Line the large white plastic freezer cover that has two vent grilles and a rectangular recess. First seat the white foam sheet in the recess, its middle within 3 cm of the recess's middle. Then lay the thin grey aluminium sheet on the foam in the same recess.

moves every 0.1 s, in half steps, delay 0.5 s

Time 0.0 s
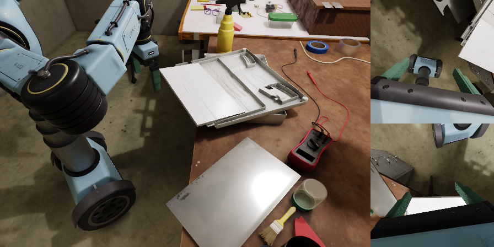C547 R467596384500600500440500580110e451554313 L447577478500600500560500420110e377534503

hold
R504510505500502500500
R509526513500506500500
R515546524500510500500
R522562531500514500500
R526570536499516498500
R527574537499516498500
R527574537502516499500
R526574536502516499500e523506541
R522564531502514499500
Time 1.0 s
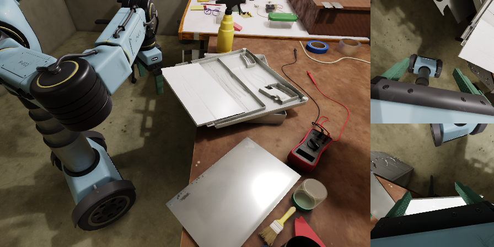C547 R469603388500600500445500584110e452554315 L446577478500600500560500420110e377534502

R517546525502510499500
R510528515502506499500
R505510506
R501502502500502500500
hold
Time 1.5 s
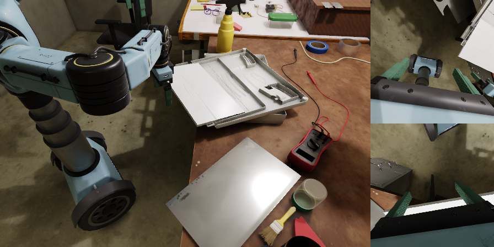C547 R477624398500600500458500591110e459556326 L447577478500600500560500420110e377534502

hold
R512498505
R529498512
R545500521
R560500529
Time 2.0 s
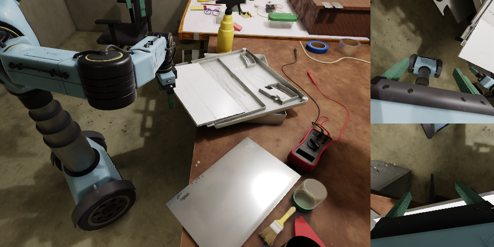C547 R479629401500600500463500593110e462557331 L446577478500600500560500420110e377534502

R570500537
R577500539499500498500e517494565
R582500539
R578496535
R558490524
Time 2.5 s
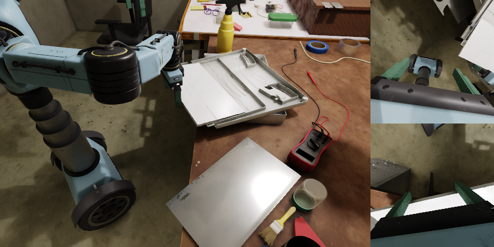C547 R486629405500600500463500593110e463557335 L446577478500600500560500420110e377534502

R536482514
R515488505
R504496502
hold
hold
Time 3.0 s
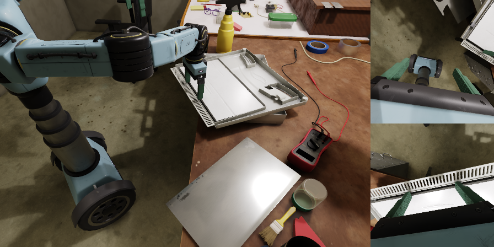C547 R507628415499600500463500593110e468558352 L447577478500600500560500420110e377534502

R489488478497496497500
R478476453492490494494
R467474423485486486500
R461482401480482480484e479480412
R465498390473480476500e473488412
R469516386469480471491
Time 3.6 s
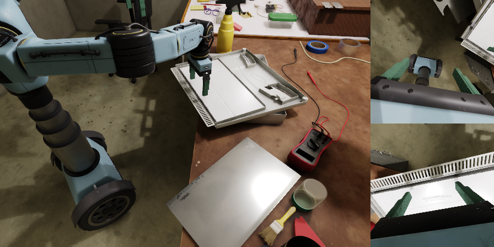C547 R510626416500600500462500593110e468558356 L447577478500600500560500420110e377534502

R475532386468482467500
R479540385468484467490
R480544390467484465500
R479546394467484465491e464546441 Le498500501
R476546396465484467500e458548443
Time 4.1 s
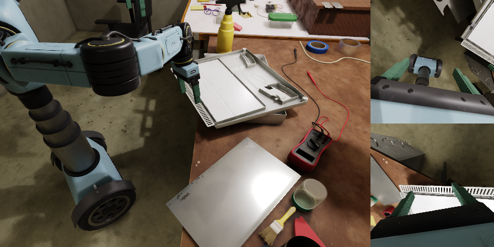C547 R501622391520597483451525583087e463553336 L446577478500600500560500420110e377534503

R474544395465484467495e458540449
R470538396467482468500e455532455
R466534397466480471496e457522458
R461530398466478471500e460512463
R460524400469476471495
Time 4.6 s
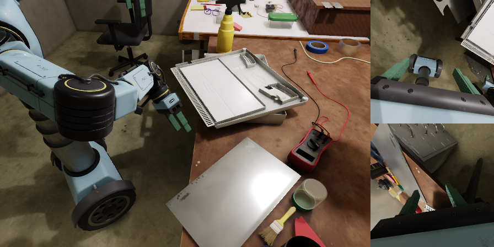C547 R495634360553575461455564562066e454562316 L446577478500600500560500420110e377534503

R457518399473474473500
R457512405476472476500
R464504425481476482500
R475500447488482486500e492496494
R486500472493488492500e500500500
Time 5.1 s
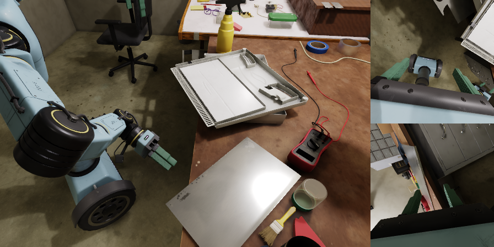C547 R486644331579541454469591529052e442570303 L447577478500600500560500420110e377535503

R495500491497496497497e503502500
R502500499500500500497e503502500
Re500500500
hold
hold
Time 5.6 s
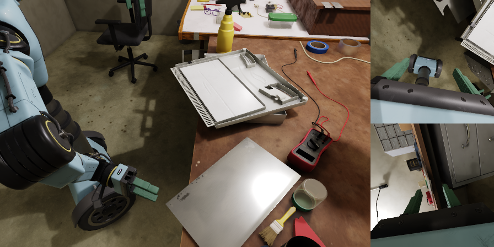C547 R476646310593518467483598507052e435569297 L446577478500600500560500420110e377534503

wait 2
R507502496498500494497
R519504491495500486500
R533504487493502480493
R542504484492502478483
R546504483495502486500e509522513
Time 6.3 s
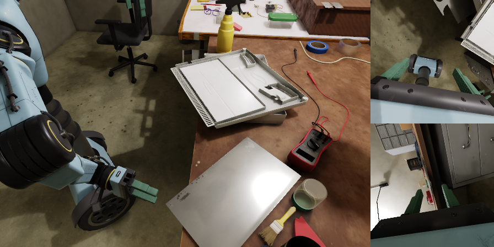C547 R476646310593517468484598506049e435569297 L447577478500600500560500420110e377534503

R548502482498500494495
R541500483499500498500
R532500491
R516500497
hold
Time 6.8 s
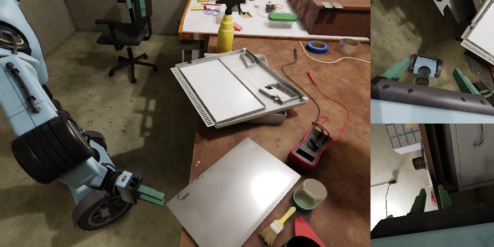C547 R483647307594503466497600501029e441575303 L447577478500600500560500420110e377534503

R500500500
R500500500500500500476
hold
hold
hold
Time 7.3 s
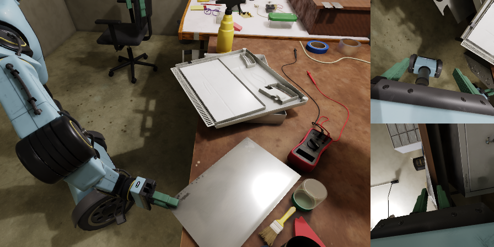C547 R492647304594500466500600500024e441575303 L447577478500600500560500420110e377534503

hold
hold
R500484500501500504500
R500456500501498507500
R502422499
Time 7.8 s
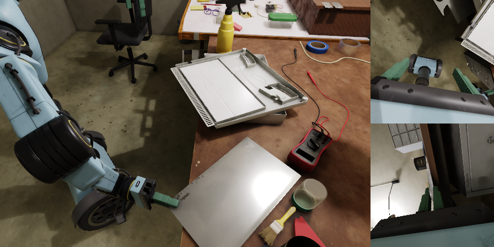C547 R492646304594499466501600500006e441575303 L446577478500600500560500420110e377534503

R500400500
R504390505e440420465
R509394516500494497500e444426475
R521420543500480497500e458450486
R534448569500466494500e479478494
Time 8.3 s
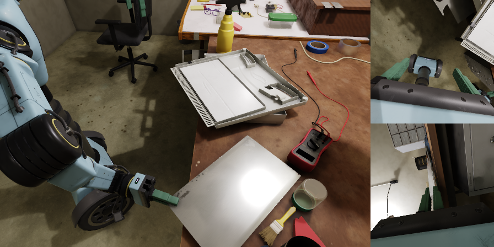C547 R492640304594503467497600500006e437570299 L447577478500600500560500420110e377534503

R541476584502460496500e501496502
R542494588502460499500e511510504
R542502591502458499500
R539504590500458497500
R539504590502458499500
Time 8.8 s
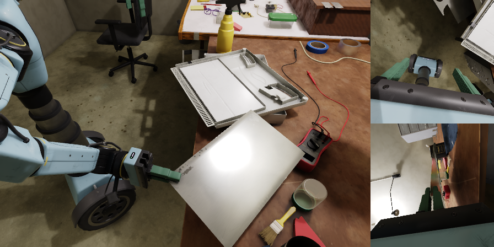C547 R496614311597503478497600500006e421550290 L446577478500600500560500420110e377534503

R539504590502460499500
R538502589502460499500
R537504587503458500500
R537504587503458500500
R535504589502460499500
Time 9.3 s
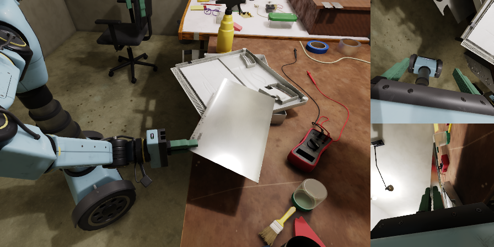C547 R507613335598502518498600499006e424552291 L447577478500600500560500420110e377534503

R535502589502460499500
R533502583503462500500
R527500567502468499500
R520500547502478499500
R511500525503488500500
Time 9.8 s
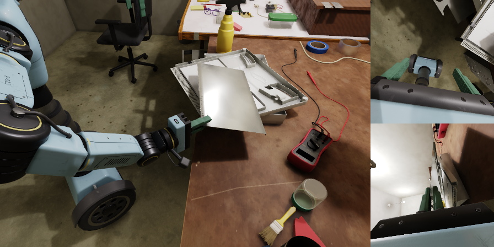C547 R518613360583502556498600498006e432559295 L447577478500600500560500420110e377534503

R504498510
R500498503
hold
hold
R503506500504498499500
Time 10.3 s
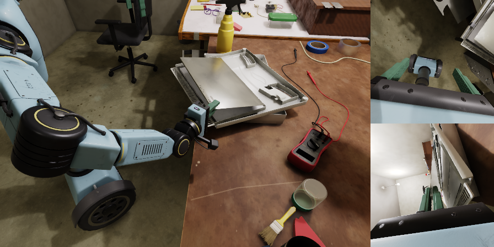C547 R525614379562502578499600498006e441568302 L447577478500600500560500420110e377534503

R506512500507494499500
R507518502506494500500
R510520502504496499500
R508518503
R508516503
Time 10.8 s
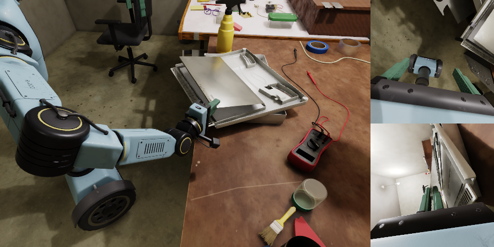C547 R526614379562502579499600499006e442569303 L447577478500600500560500420110e377534503

R505512503
R504508502
R503504500501500502500
hold
hold
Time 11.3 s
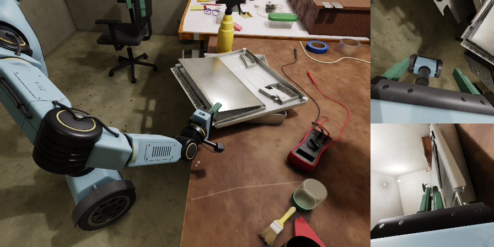C547 R528619380558499581500600502006e445573306 L447577478500600500560500420110e377534503

hold
R500500500497500500510
R501500502496502501508
R504500499495518507500
R508500493495534512503
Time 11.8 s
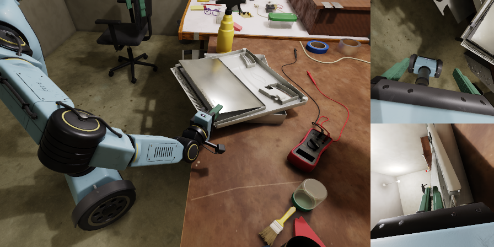C547 R528621380558499581499600502006e446575308 L447577478500600500560500420110e377534503

R506500492492536515500
R506500495488528516500
R506500495489524518500
R506498498490522516500
R505498496488522516509
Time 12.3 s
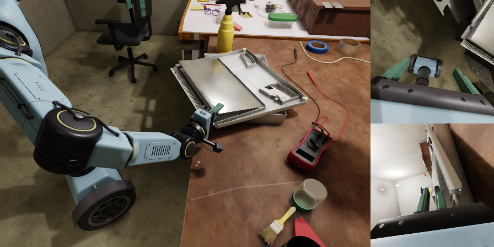C547 R529621380566504575495600499014e445573306 L447577478500600500560500420110e377534503

R506498495486520518500
R507498496486518518500
R506498498486516518500
R506498498485516519500
R505500496484516522506
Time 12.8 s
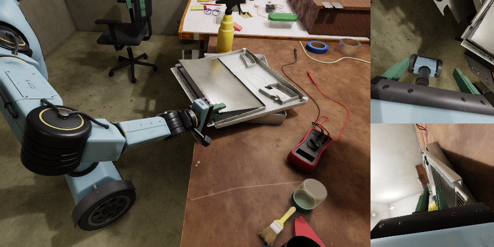C547 R531621378580522555478597492024e443569304 L447577478500600500560500420110e377534503

R503504497485510529500
R504504499485502534503
R502502499485500534500
R494504500485500534500
R487504498490500525500
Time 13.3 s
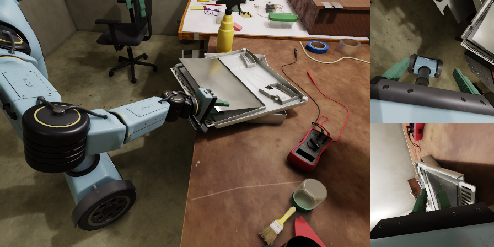C547 R533620377582543537460590485032e443568304 L446577478500600500560500420110e377534503

R482502495496500511500
R478500490500500503500
R475500490
R474498488
R470494487
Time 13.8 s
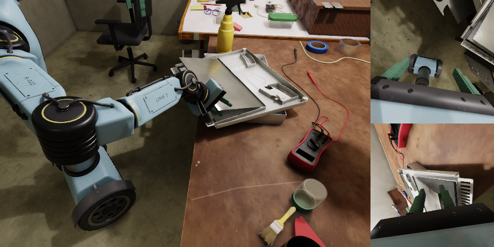C547 R532621377565571527434571475035e447568308 L447577478500600500560500420110e377534503

R459482483
R449466481
R446450478
R449436478500500500540
R454434481501500502540e457486469
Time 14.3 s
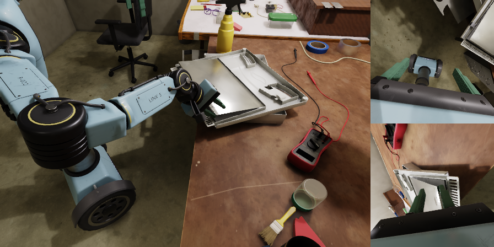C547 R525621374563572527432569474035e444566305 L447577478500600500560500420110e377534503

R460440485501500502536e460488476
R474460491e476494484
Re492496497
R501498502
R500502500
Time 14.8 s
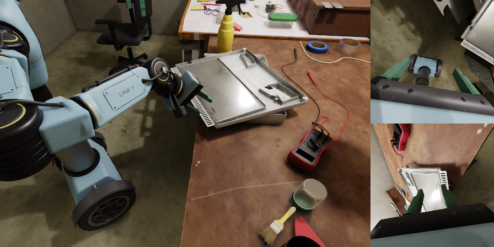C547 R511608369564572527433569474051e433559296 L446577478500600500560500420110e377534503

hold
hold
hold
hold
hold
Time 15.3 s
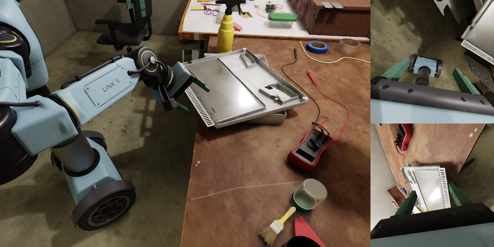C547 R507602367563573527432569474080e428558293 L447577478500600500560500420110e377535502

hold
hold
hold
hold
hold
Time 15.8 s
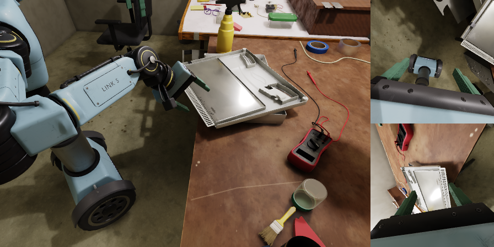C547 R507602367563573527432569474080e428557293 L447577478500600500560500420110e377535502

hold
hold
hold
hold
hold
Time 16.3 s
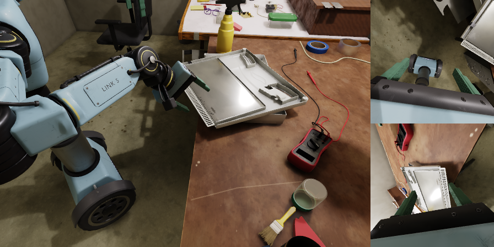C547 R507602367563573527432569474080e428557293 L447577478500600500560500420110e377535502

done
